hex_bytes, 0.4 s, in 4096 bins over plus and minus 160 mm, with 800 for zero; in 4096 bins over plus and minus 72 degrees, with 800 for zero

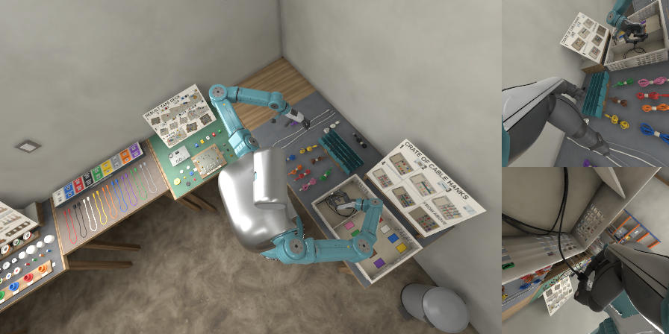R 223 1298 352, -57 13 81, -74 36 -57, 4, tips 18 33 107, 18 59 108, 6 45 63. L 56 1142 701, 0 100 0, -97 0 22, 96, tips 15 12 123, 21 -106 124, 4 -106 125. Base. Camera 1450, -16 91 38, 98 17 0

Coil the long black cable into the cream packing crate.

9F567888489E95989FFFF800800800800800800800800800800800800800800800000800800800800800800800800800800800800
